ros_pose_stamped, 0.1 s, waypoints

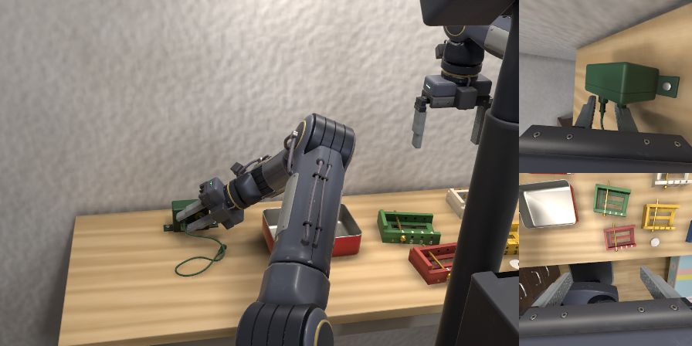R 404 -189 322, 0 0 -100, 0 -100 0, 110. L 627 286 42, 22 80 -56, 0 -57 -82, 30. Base. Camera -542 376 798, 86 -19 -47, -20 -98 3
right_pose: {position: {x: 0.4039, y: -0.1889, z: 0.3219}, orientation: {x: -1.000, y: 0.000, z: 0.001, w: 0.000}}
right_gripper: {position: 0.1100}
left_pose: {position: {x: 0.6267, y: 0.2864, z: 0.0415}, orientation: {x: -0.882, y: 0.054, z: -0.098, w: 0.458}}
left_gripper: {position: 0.0302}
base: {forward: 0.0000, left: 0.0000, turn_left: 0.000}

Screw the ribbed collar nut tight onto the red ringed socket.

right_pose: {position: {x: 0.4038, y: -0.1885, z: 0.3220}, orientation: {x: -1.000, y: 0.000, z: 0.000, w: 0.000}}
left_pose: {position: {x: 0.6196, y: 0.2706, z: 0.0603}, orientation: {x: -0.884, y: 0.051, z: -0.096, w: 0.456}}
base: {forward: -0.0001, left: 0.0000, turn_left: 0.000}
